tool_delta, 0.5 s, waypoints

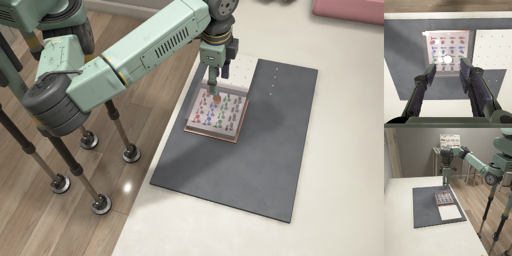R 20 686 593, 0 100 0, 33 0 95, 48. Base. Camera 1628, -5 83 55, 100 6 0

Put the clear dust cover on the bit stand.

R500500482500500500500 B499500500
